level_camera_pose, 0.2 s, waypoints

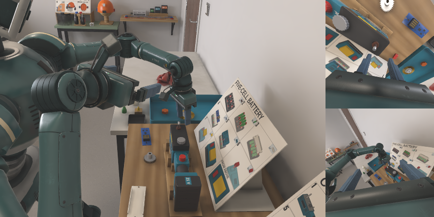R -57 234 517, 43 26 86, 87 12 -48, 110. L 98 513 797, 12 99 7, -44 -1 90, 47. Base. Camera 1511, 2 51 86, 100 -4 0
R486559379543526586587512452110 L524628449512599507456499590047 B500500500

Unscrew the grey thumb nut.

L522623429504600503526497597047
